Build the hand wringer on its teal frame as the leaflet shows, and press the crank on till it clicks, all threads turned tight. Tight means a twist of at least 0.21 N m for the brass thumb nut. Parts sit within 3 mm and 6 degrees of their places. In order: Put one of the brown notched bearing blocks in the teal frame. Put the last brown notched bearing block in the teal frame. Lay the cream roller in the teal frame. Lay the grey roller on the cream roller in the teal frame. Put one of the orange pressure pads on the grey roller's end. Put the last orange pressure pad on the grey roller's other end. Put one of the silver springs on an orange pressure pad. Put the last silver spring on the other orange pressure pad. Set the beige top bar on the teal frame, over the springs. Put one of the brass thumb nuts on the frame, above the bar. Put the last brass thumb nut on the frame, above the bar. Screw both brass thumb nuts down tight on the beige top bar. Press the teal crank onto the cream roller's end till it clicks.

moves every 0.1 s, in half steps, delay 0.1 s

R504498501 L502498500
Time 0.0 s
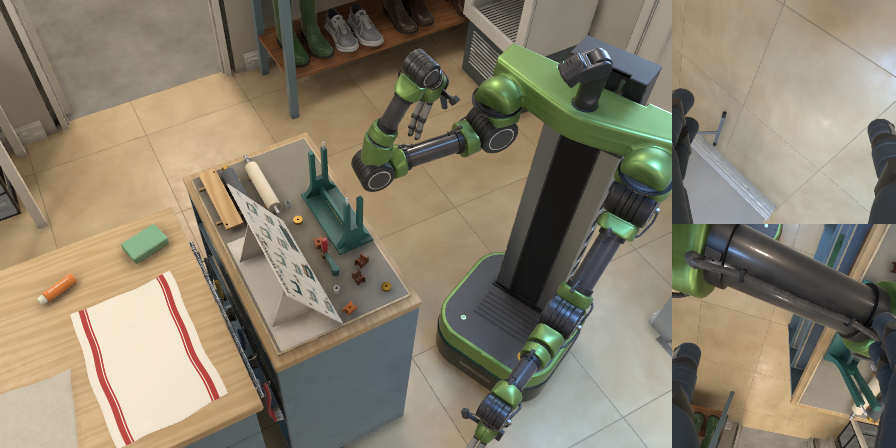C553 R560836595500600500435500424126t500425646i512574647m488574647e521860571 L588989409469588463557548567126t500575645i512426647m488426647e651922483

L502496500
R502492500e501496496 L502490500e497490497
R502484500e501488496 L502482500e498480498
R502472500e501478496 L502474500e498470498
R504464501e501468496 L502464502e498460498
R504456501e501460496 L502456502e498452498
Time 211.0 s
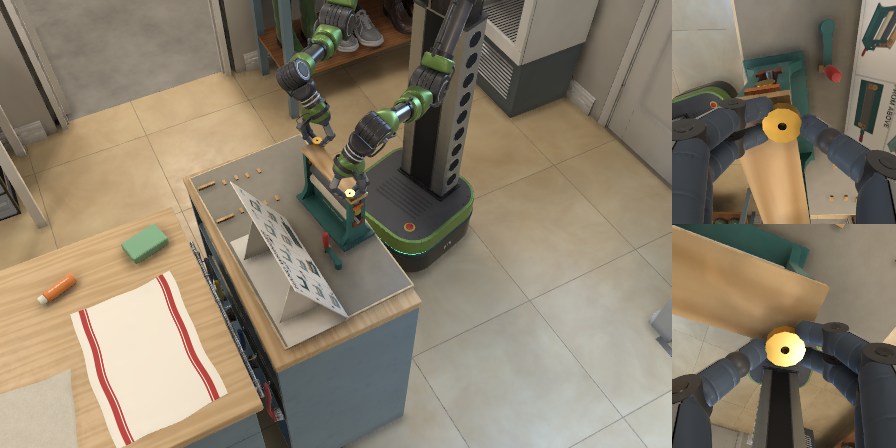C553 R479870609499600501420499560020t500480644i512517645m488518646e496827698 L503870556502600500403502476020t500519644i512483645m488482645e564837632

R500496502498654502500i500490497m500488496 L499496506502656502500t500487496i500511497m500509498
R500496502496628501500t500507498i500495498m500494498 L499496506502630502500t500494498i500505499m500505499
R500496502496580501500t500501500i500500499m500501500 L499496506501582504500t500500499i500499500m500500499
R500496502496538501500t500499500i500502500m500502500 L499496506502538502500t500502500i500498500m500498500
Rt500498500i500502500m500502500
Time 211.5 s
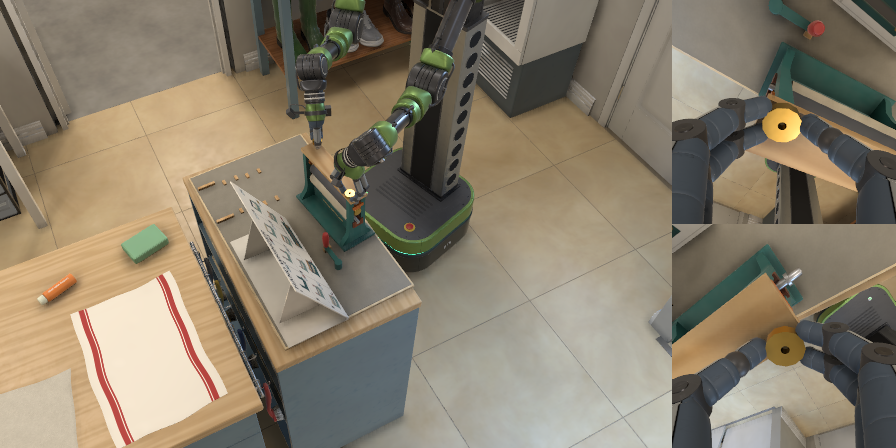C553 R479870609500600500494500600022t500479644i512518646m488520646e503837706 L503870556500600500420500559022t500520644i512482646m488481646e560826621

L499496504500504500500m500499500
hold
Rt500501500 Lt500499500i500501499
hold
Lm500501499
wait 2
R501500504500452498500 L502498502500452500500
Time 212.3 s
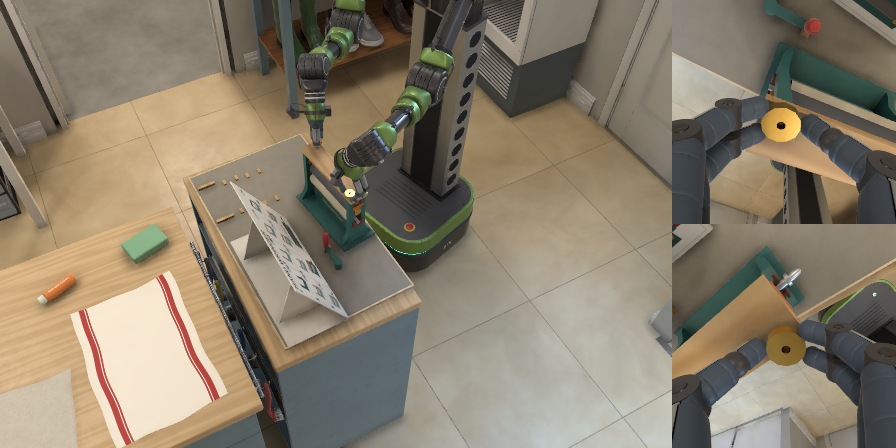C553 R479869609499600500497500600024t500479644i512519646m488521646e504838707 L503869557500600500421500562024t500520644i512480645m488479645e560824620

R501500504500404498500 L502498502500404500500
R501498504500368498500m500499500 L502500502500368500500
R501498504500354498500 L499498504500356500500i500501500m500501500
R501496504498350498500 L501498504500352500500
R502496502498356498500t500498501i500499501m500498501 L499496504500358502500t500503501i500500501m500496501
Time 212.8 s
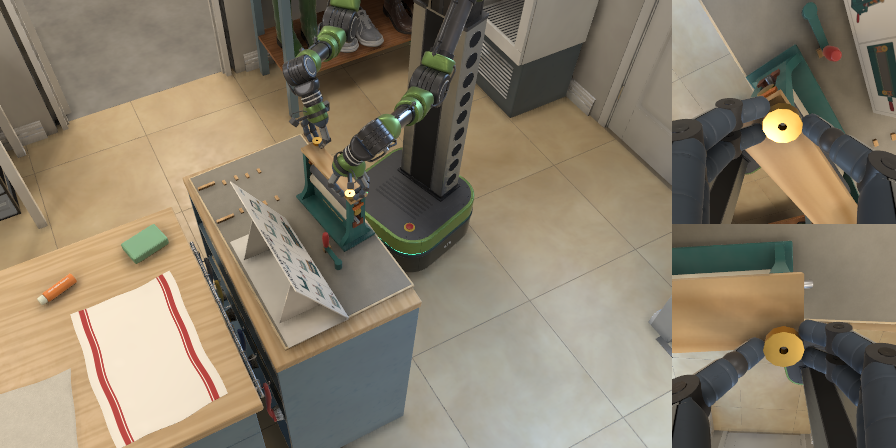C553 R479870609499600501432498573025t500478644i512519646m488520646e499833703 L503870556501600501400501495024t500521644i512481645m488479645e563834628

R503496503497392497500t500505499i500496499m500496499 L500496502498392502500t500496499i500502500m500502500
R503496505498444498500t500513496i500491497m500491497 L498496502498444502500t500488497i500508498m500507499
R501496504498520500500t500519493i500486495m500486495 L499498504498520502500t500482493i500513495m500513496
R500496502500586500500t500516494i500485495 L501498506500586500500t500488495i500510496m500510497
R500496502500630500500t500516494i500485495 L500496508500630500500t500491497i500510497
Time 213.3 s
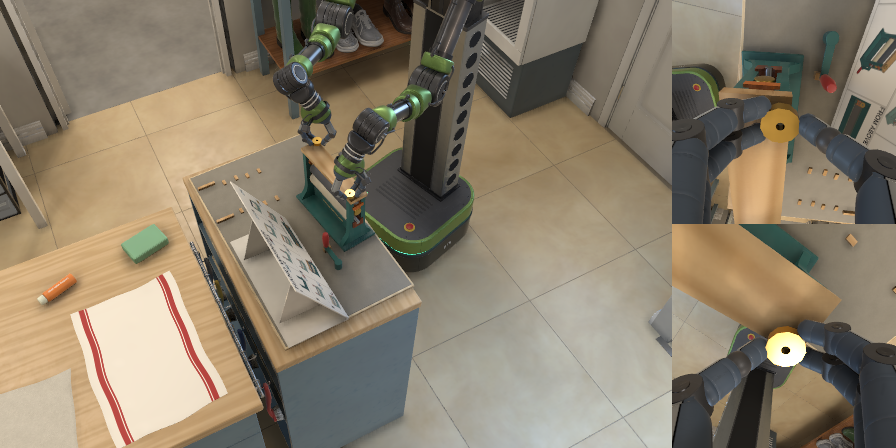C553 R480870609500600500406499535020t500481644i512518646m488517646e495823695 L503870556501600500413501451020t500518644i512482645m488480645e564839634

R500496502498648500500t500511497i500489497m500492498 L500496508500648502500t500490497
R499496504498654500500t500510497i500490497 L501496506500654502500t500487495i500510497m500510497
R499496504496646501500t500508497i500492497m500494498 L501496506502648502500t500489497i500508498m500508498
R500496502496604499500t500503499i500497499m500498499 L499496506502606502500t500496499i500502499m500502499
R500496502496548501500t500500499i500501500m500501500 L501496506502552502500t500501500i500499500m500499500
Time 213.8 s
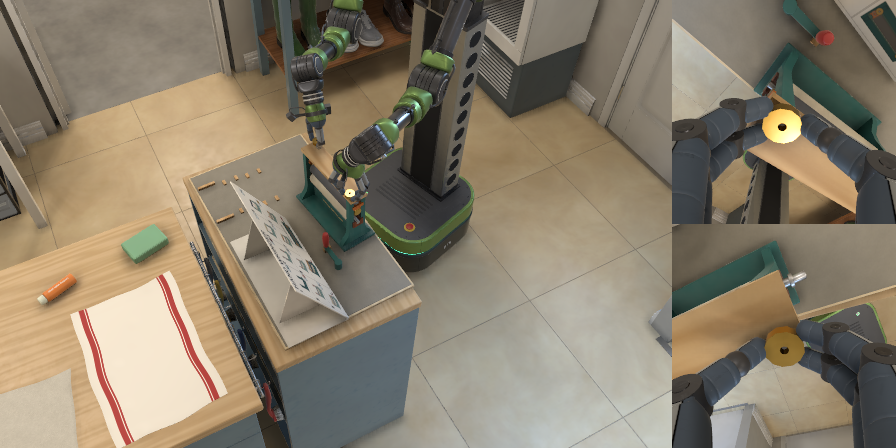C553 R479870609500600501480499598020t500479645i512518646m488517646e501836705 L503870556501600499412502547020t500520644i512483646m488481645e562829624

R502496502500474500500t500499500i500502500m500502500 L501496504502476502500t500502500i500498500m500498500
R501498504500414500500t500498500i500502500m500502500 L502498502500416500500
R501498504500374500500 L502498502500376500500
R501498504498358500500 L499498504500358500500
R502496502498352498500 L499496504500352502500
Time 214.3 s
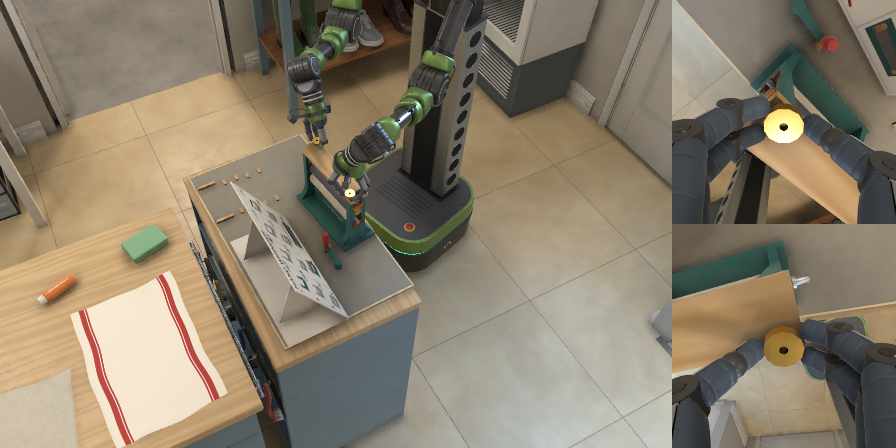C553 R479870609499600501448499586026t500477645i512521646m488520646e500835705 L503870556501600500401501515025t500522644i512481646m488479645e562831625

R503496503498356498500t500498501 L499496504500358502500t500502501i500500501m500502501
R503496503498392498500t500504499i500496499m500497499 L500496502497394503500t500498500i500501500m500501500
R503496503498442498500t500510497i500491498m500492498 L497496503497444503500t500490497i500507498m500506498
R502496502500520498500t500517494i500487496m500487496 L499498504500520502500t500483494i500513495m500512496
R500498502500586500500t500513495i500489496m500488496 L499496506500584500500t500484494i500514495m500512496
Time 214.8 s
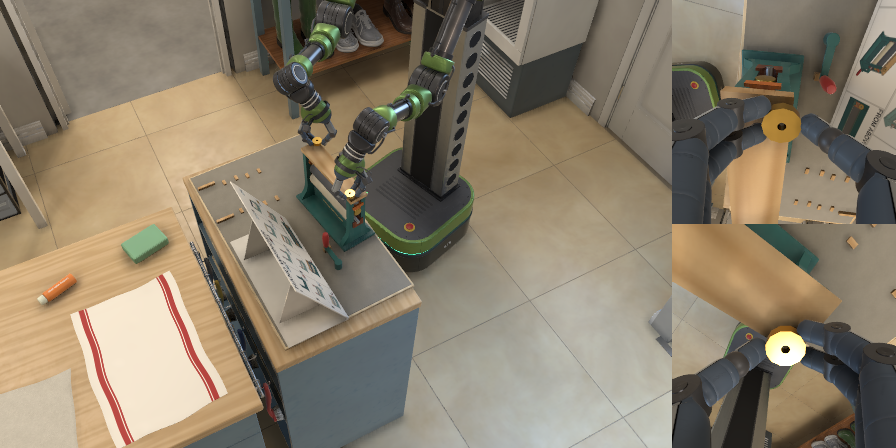C553 R480870609500600500403500526021t500480644i512518646m488519646e494823695 L503870556500600500418500443021t500519644i512482646m488481645e564839635

R500498502500630500500t500513496i500489496m500487496 L499496506500630500500i500514495m500512496
R500496502498648500500 L499496506500648500500t500491497i500509497m500508498
R500496502498654500500m500487496 L499496506500654502500t500489496i500510497m500508498
R500496502496646501500t500511497i500492498m500490497 L501496506502648502500t500491497i500508498m500507498
R500496502496604501500t500504499i500498499m500497499 L501496506501606504500t500497499i500503499m500502499
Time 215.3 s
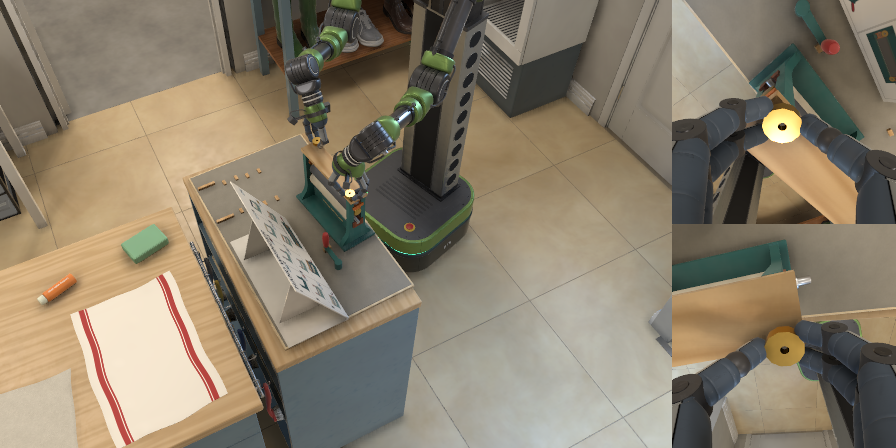C553 R479870609500600502462498592020t500480644i512516646m488517646e500834704 L503870556502600499405502530019t500519644i512483646m488482645e563832626

R500496502496548501500t500499500i500501500m500501500 L501496506502550502500t500501500i500499500m500499500
R500498502498474500500t500498500i500502500m500502500 L499496504502474500500t500502500i500498500m500498500
R501498504500414500500i500502500 L500496502500414500500
R501498504500374500500 L500498502500374500500
R503498505500358498500 L501498504500358500500
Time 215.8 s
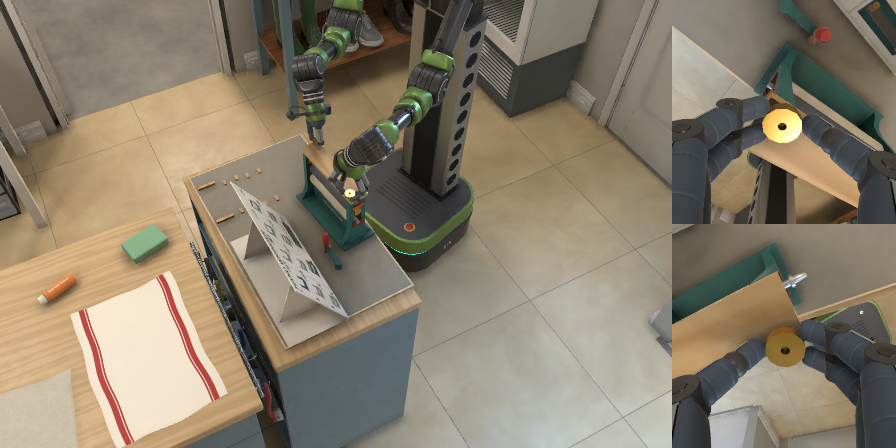C553 R479870609499600501466499594025t500478645i512519646m488520646e502836706 L503870556501600500406501535025t500522644i512481646m488480646e561828623

R503496505500352498500t500500499 L501498504500352502500
R503496503498358498500t500498500i500501500 L499496504498358502500t500499502i500500501m500502501
R503496503498392498500t500505499i500496499m500495499 L498496502498394502500t500501502i500499501
R502496502498442498500t500513497i500490497m500489497 L498496502498444502500t500496499i500504499m500503499
R502496502498520498500t500518494i500486495m500486495 L499498504500520502500t500488495i500510496m500508497
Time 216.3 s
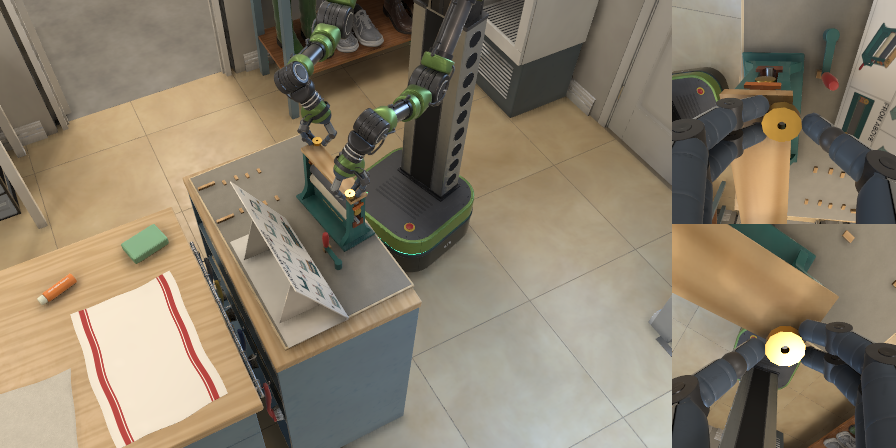C553 R480870609499600500404499529023t500479644i512519646m488518646e495824696 L503870556501600501416501446025t500522646i512480647m488480647e564839634

R500498502500586500500t500515494i500486495 L499496506500584500500t500483493i500514495m500513495
R500498502500630500500t500515494i500485495m500487495 L499496506500630500500t500488495i500511496m500510496
R500496502498648500500 L499496506500648502500t500490497i500509498m500509498
R499496504498654500500 L499494506500654502500t500488496i500510497m500510497
R500496502496646501500t500512496i500489497m500490497 L501494506501648504500t500490497i500508498m500508498
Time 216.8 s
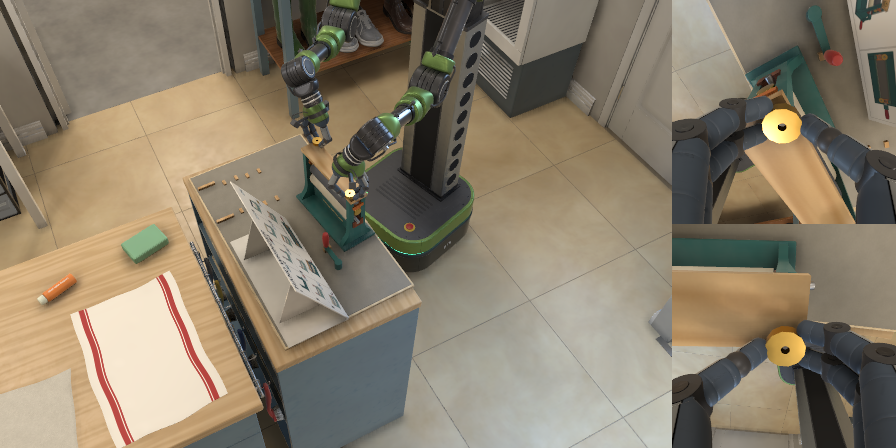C553 R479870609500600501443499582019t500481644i512518646m488516646e498831702 L503870556502600500400502508020t500520644i512483646m488481646e563835629

R500496502496606501500t500504499i500496499m500497499 L501494506501608504500t500496499i500503499m500503499
Rt500499500i500501500m500501500 Lt500501500i500499500m500499500
R500496502498522500500t500498500i500502500m500502500 Lt500502500i500498500m500498500
hold
hold
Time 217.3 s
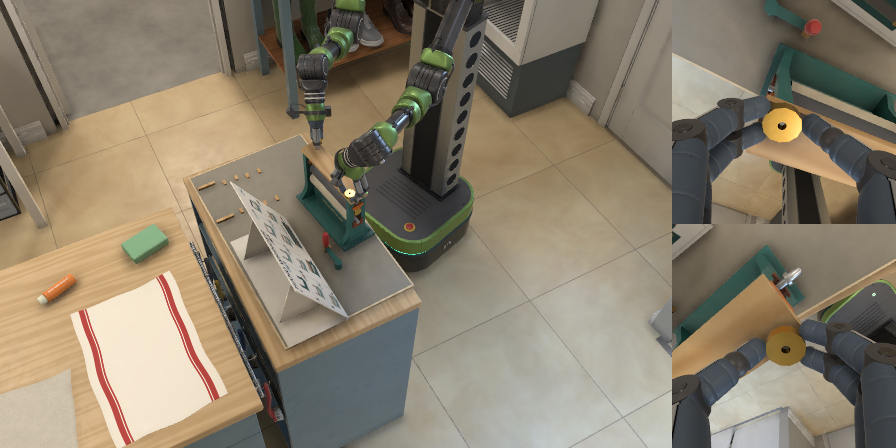C553 R479870609500600500497500600024t500478644i512520646m488519646e504838707 L503870556500600500421500562025t500522644i512481646m488480646e560825621

Ri500500499 Li500500499
Rm500500499
hold
hold
L499498504
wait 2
R501498504500452500500 L500498502500454498500t500499499
R501500504500406500500 L500498502500406498500
R501498504500368500500t500501500 L500500502500368498500t500499500
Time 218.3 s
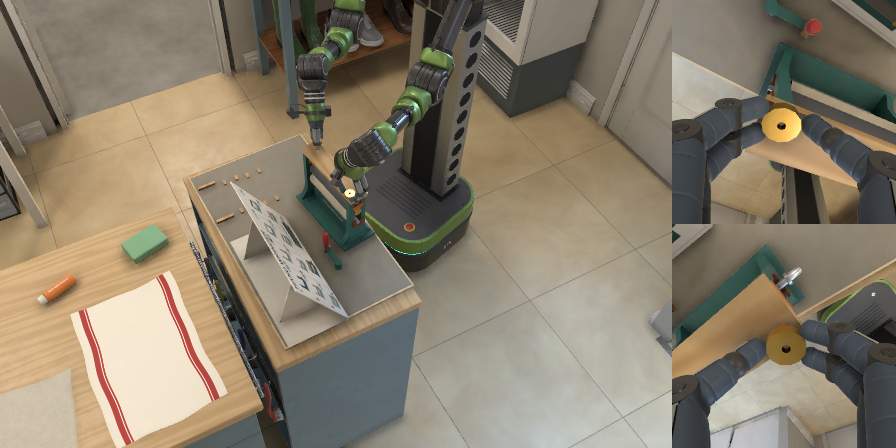C553 R479870609500600500492500600025t500478644i512521646m488520645e503837706 L503870556500600500418500558025t500522644i512481645m488479646e560825621

R501498504500356498500 L499498504500354500500
R501496504498350498500 L499496504498352502500
R501496504498356498500t500497501i500498501m500499501 L499496504498358502500t500503501i500498501m500502500
R502496502497392497500t500501500i500499500m500499500 L500496502497394503500t500496499i500503500m500504499
R502496502498444498500t500509497i500494498m500494498 L499496504497444503500t500489496i500509497m500510497
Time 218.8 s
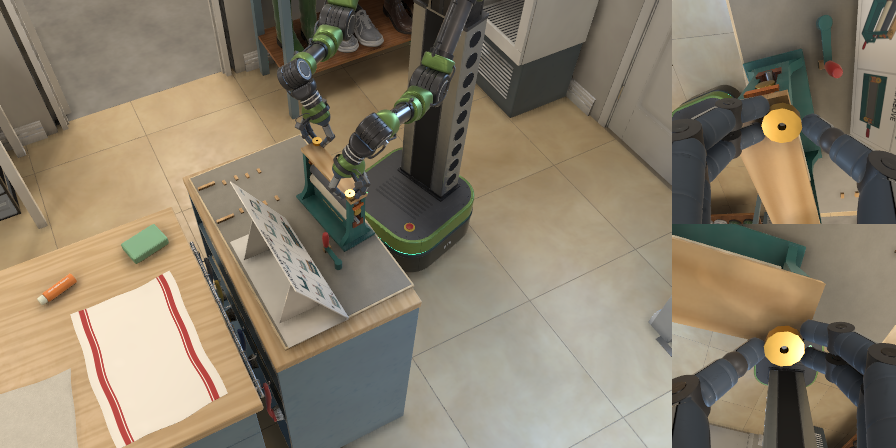C553 R479870609499600501412498548025t500477644i512520646m488520646e496827698 L503870556501600501407502464025t500522644i512480646m488479646e564837632

R502498502498520498500t500517494i500488496m500488496 L499498504500520502500t500483493i500514495m500514495
R500498502500586500500t500514495i500490497 L499498506500584500500t500486495
R500498502500630500500t500509497i500493498m500491497 L499496506500628500500t500486495m500513496
R500496502500648500500 L499496506500648500500
R499496504498654500500t500510497m500490497 L499496506500654502500
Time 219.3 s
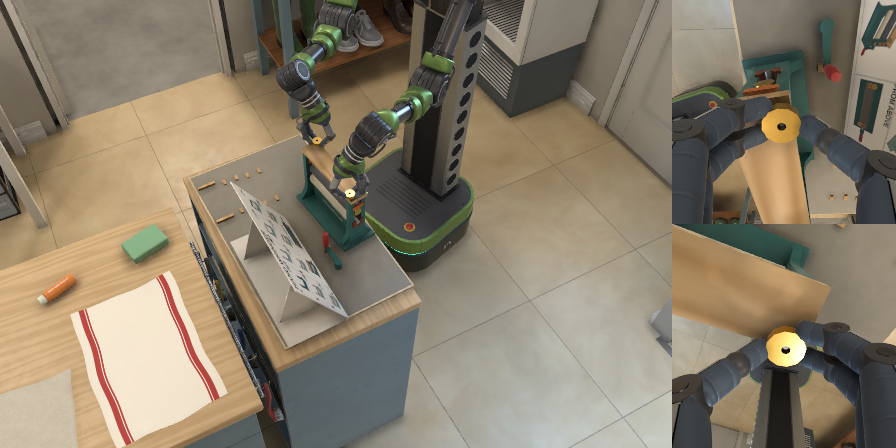C553 R480870609499600501420499559020t500481644i512517645m488518645e497829699 L503870556501600500403501476019t500519643i512483645m488482645e564837631

R500496502496646501500t500507498i500496499m500493498 L501496506502648502500t500489496i500509497m500509497
R500496502496604501500t500503500i500499500m500498500 L501496506501606504500t500496499i500503499m500503499
R500496502496548501500t500499500i500501500m500501500 L501496504502550502500t500501500i500499500m500499500
R501498504498474500500i500501500m500501500 L499496504500474500500t500502500i500498500m500499500
R501498504500414500500 L500498502500414500500m500499500
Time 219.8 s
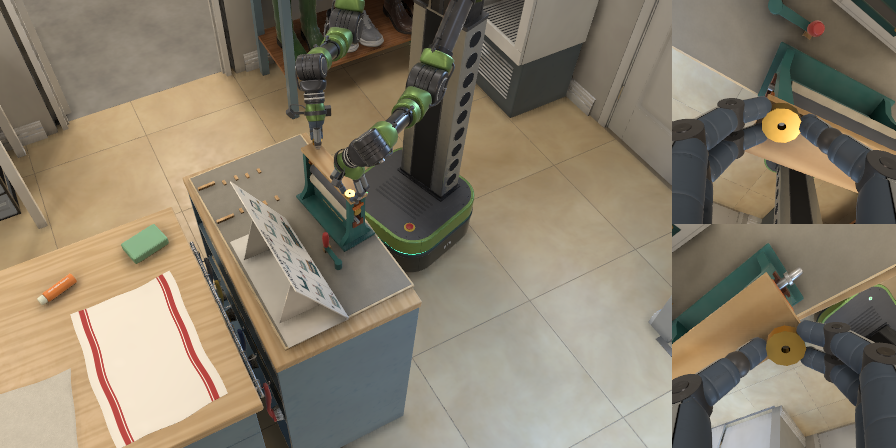C553 R479870609500600500493500600022t500480644i512518646m488520646e503837707 L503870556500600500419500559021t500520644i512482645m488481646e560825621

R501498504500374500500 L500498502500374500500
R503498505500358500500 L502498502500358500500
R503498505498352498500t500501499 L501496504500352502500
R503496503498356498500t500497501i500502501m500499501 L499496504500358502500t500503502i500501501m500499501
R502496502499392496500t500504499i500497499m500496499 L498496502497394503500t500497500i500503500m500504499
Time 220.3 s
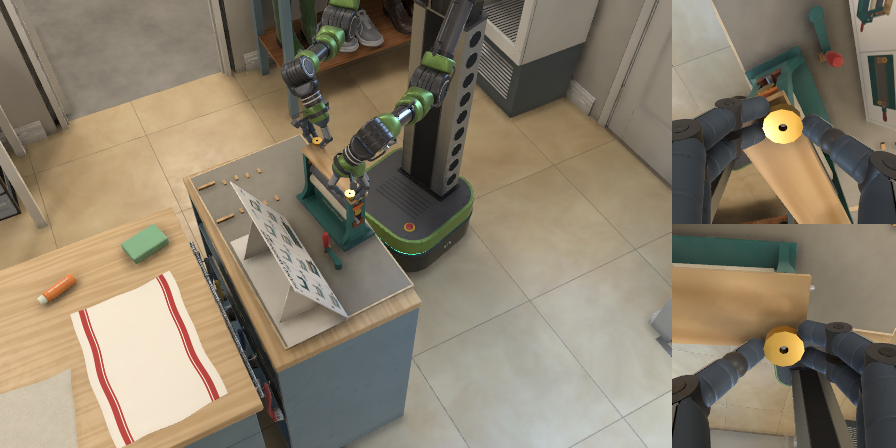C553 R479870609499600501424498566024t500478644i512519646m488520646e497830701 L503870556502600501401502484024t500522644i512481645m488480646e564836630

R502496502498442498500t500512497i500491498m500491497 L498496502498444502500t500489497i500508498m500509497
R500496502498520500500t500518493i500486495m500487495 L499498504498520500500t500482493i500513495m500515495
R500496502500586500500t500515495 L499496506500586500500t500486494
R500496502500630500500t500515495i500486496m500487496 L499496506500630500500t500486495i500513496m500515496
R500496502498648500500m500488496 L498496508500648502500i500512496
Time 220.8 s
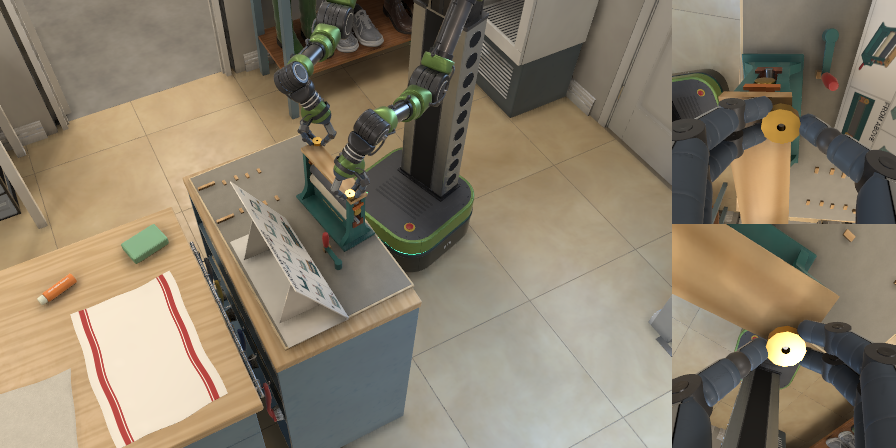C553 R480870609499600501409499542020t500481644i512518646m488517645e495826697 L503870556501600500409501458020t500519643i512483645m488481646e564838633

R500496502498654500500t500515494 L498496508500654502500
R500496502496646501500t500512496i500490497m500491497 L499496506502646502500t500488496i500508497m500510496
R500496502496604499500t500504499i500497499m500497499 L499496506502606502500t500496499i500503499m500503499
R500496502496548501500t500499500i500501500m500501500 L501496506502550502500t500501500i500499500m500499500
R499498504498474500500t500498500i500502500m500502500 L501496504502474502500t500502500i500498500m500498500
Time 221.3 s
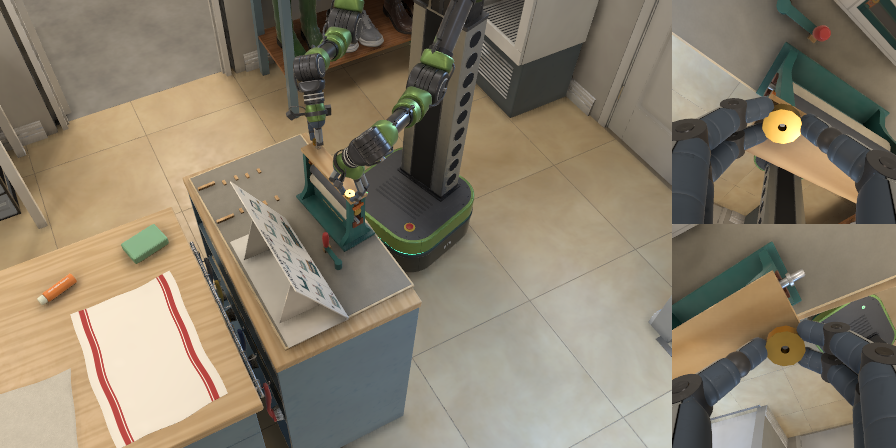C553 R479870609500600501487499599020t500480644i512519646m488517646e503837706 L503870556501600500416501554020t500520644i512483645m488481646e560826621

R501498504500414500500t500498500 L501498504500414500500
R501498504500376500500 L500498502500374500500
R503498505500358500500 L500496502500358500500
R502496502498352498500 L500496502500352502500
R503496503498356498500t500498501m500501500 L500496502498358502500t500503501i500498501m500502500
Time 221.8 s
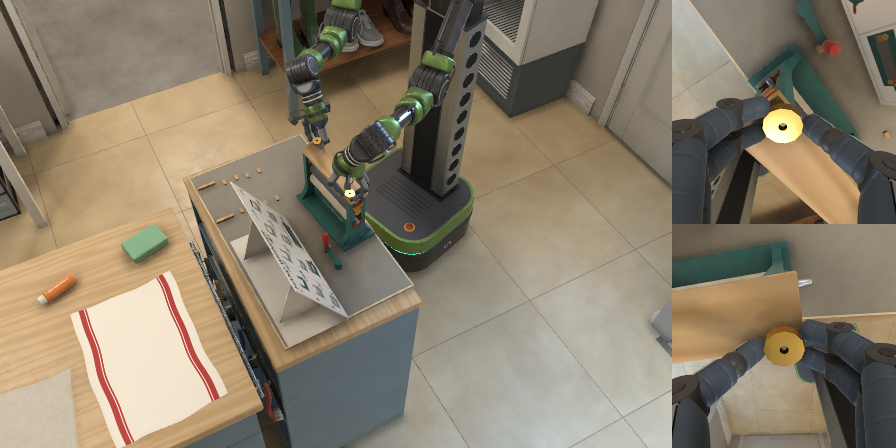C553 R479870609499600501440499580026t500477644i512520646m488519646e499833703 L503870556502600501400502505025t500522644i512481646m488479646e563833628

R503496503499392496500t500505499i500495499m500496499 L500496502497392503500t500496500i500503500m500504499
R503496505498442498500t500512496i500490497m500490497 L497496503498444502500t500489497i500509498m500510497
R499498504500520498500t500518493i500486495m500486495 L499498506498520502500t500483493i500514495m500514495
R500498502500586500500t500514494 L499498506500586500500t500486494
R500496502500630500500t500512496i500489496m500488496 L499496506500628500500t500485494i500514495m500514495
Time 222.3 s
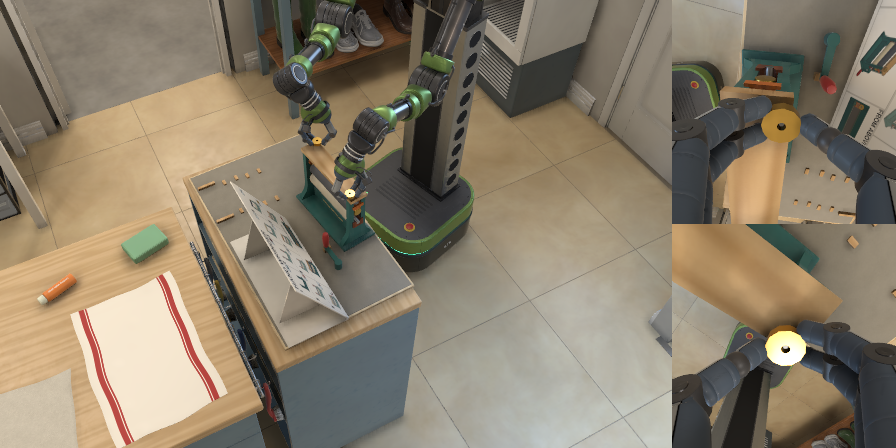C553 R480870609500600500404500529020t500481643i512517646m488518646e494823695 L503870556500600500416501446020t500519644i512483646m488482646e564839635

R500496502498648502500t500513496 L499496506500648500500t500488496i500511497m500511497
R500496502498654502500 L499496506500654502500t500486495i500511496m500512496
R500496502496646501500t500510497i500492498m500491498 L499496506501648504500t500489496i500509497m500510497
R500496502496606499500t500504499i500498499m500497499 L499496506501608504500t500496499i500503499m500503499
Rt500499500i500501500m500501500 Lt500501500i500499500m500499500
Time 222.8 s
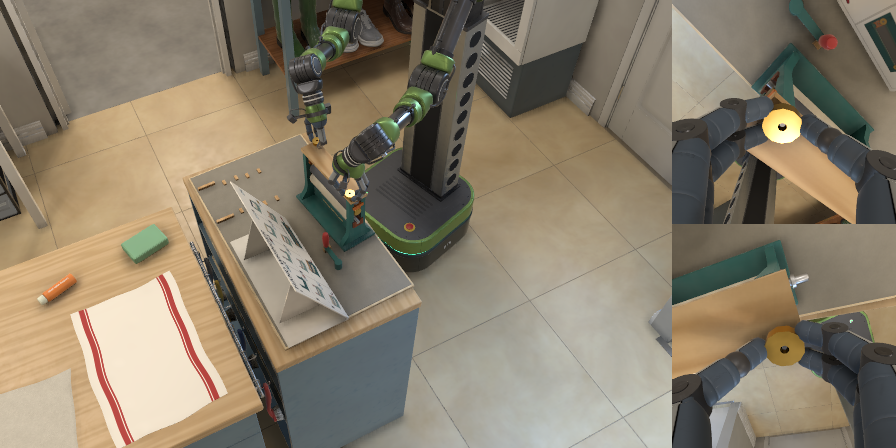C553 R479870609500600502472498596020t500480644i512517645m488517646e502836705 L503870556501600499408502540019t500519644i512484646m488482646e561829624

R500496502498522500500t500498500i500502500m500502500 Lt500502500i500498500m500498500
hold
Rm500500499
Rt500501499 L501496504t500499500
Rm500499499
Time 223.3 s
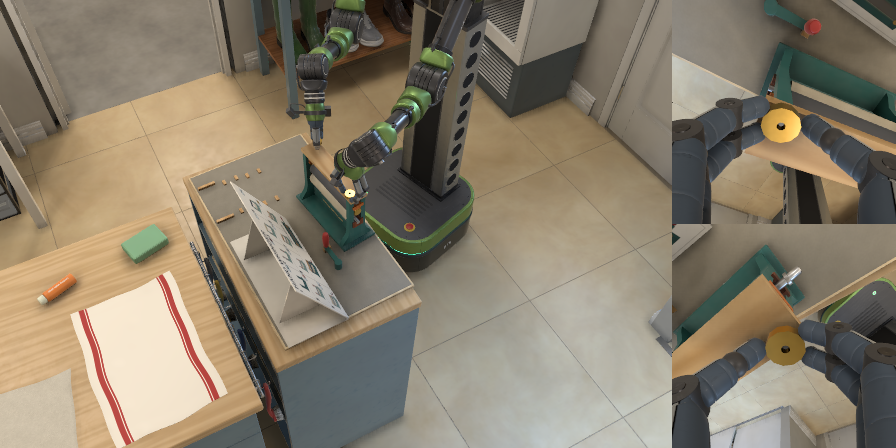C553 R479870609500600500497500600024t500479644i512519646m488520646e504838707 L503870556500600500421500562024t500521644i512481646m488479646e560825620

Li500501499m500501499
Rt500501500
Ri500499499
Rm500498499
hold
R501498504500474500500 L499498504500476498500
R501498504500430500500t500501500 L500498502500430498500t500499500
R501498504500388500500m500498500 L502498502500388498500t500498499i500501500m500502500
R501498504500362500500 L502498502500362500500
